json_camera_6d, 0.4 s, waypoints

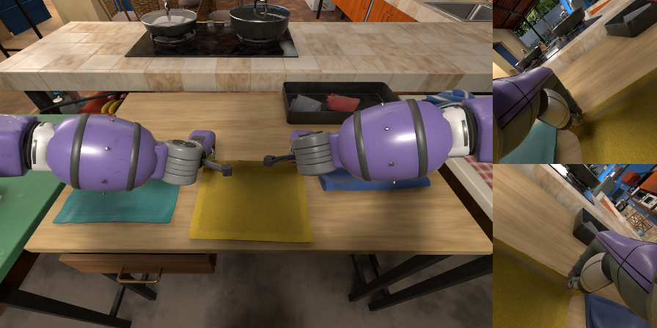R 137 -12 607, 10 50 86, 12 -86 49, 0, tips 13 39 125, 18 55 126, 4 53 126, -13 47 121. L -100 -17 612, 0 41 91, -4 91 -41, 0, tips 14 -38 125, 18 -53 126, 5 -52 126, -13 -47 122. Base. Head 0 49. Camera 1305, 0 -66 -75
{"right": {"position": [0.137, -0.012, 0.607], "rotation": [-0.989, -0.052, 0.141, 0.116, -0.862, 0.493], "gripper": 0.000, "thumb": [0.013, 0.039, 0.125], "index": [0.018, 0.055, 0.126], "middle": [0.004, 0.053, 0.126], "ring": [-0.013, 0.047, 0.121]}, "left": {"position": [-0.100, -0.017, 0.612], "rotation": [0.999, 0.033, -0.014, -0.036, 0.910, -0.414], "gripper": 0.000, "thumb": [0.014, -0.038, 0.125], "index": [0.018, -0.053, 0.126], "middle": [0.005, -0.052, 0.126], "ring": [-0.013, -0.047, 0.122]}, "base": [0.000, 0.000, 0.000], "head": [0.001, 0.850]}

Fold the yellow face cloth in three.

{"right": {"position": [0.137, 0.003, 0.595], "rotation": [-0.983, -0.059, 0.172, 0.132, -0.882, 0.453], "gripper": 0.000, "thumb": [0.018, 0.064, 0.115], "index": [0.020, 0.038, 0.120], "middle": [0.005, 0.045, 0.122], "ring": [-0.013, 0.048, 0.121]}, "left": {"position": [-0.101, -0.003, 0.600], "rotation": [0.999, 0.033, -0.013, -0.036, 0.938, -0.346], "gripper": 0.000, "thumb": [0.017, -0.064, 0.114], "index": [0.019, -0.036, 0.119], "middle": [0.005, -0.045, 0.122], "ring": [-0.013, -0.047, 0.122]}, "base": [0.000, 0.000, 0.000], "head": [0.002, 0.849]}
